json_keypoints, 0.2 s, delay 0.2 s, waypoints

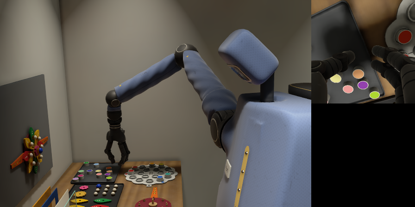R 471 -889 62, 0 -1 -100, -79 61 0, 31, tips 0 -27 177, 15 26 178, -15 26 178. Base. Camera 522 941 707, -15 -97 -18, -99 15 -4
{"arm": {"points": [471.6, -888.4, 181.5, 491.7, -904.5, 61.6, 451.2, -873.4, 61.5], "thumb": [0.0, -27.4, 177.2], "index": [15.2, 25.9, 178.4], "middle": [-15.2, 26.5, 178.2]}, "base": [0.0, 0.0, 0.000]}

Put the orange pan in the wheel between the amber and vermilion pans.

{"arm": {"points": [519.9, -898.3, 174.7, 542.1, -912.6, 54.9, 498.4, -885.8, 54.6], "thumb": [0.0, -26.8, 177.1], "index": [15.2, 26.0, 178.4], "middle": [-15.2, 26.1, 178.1]}, "base": [0.0, -0.1, 0.000]}
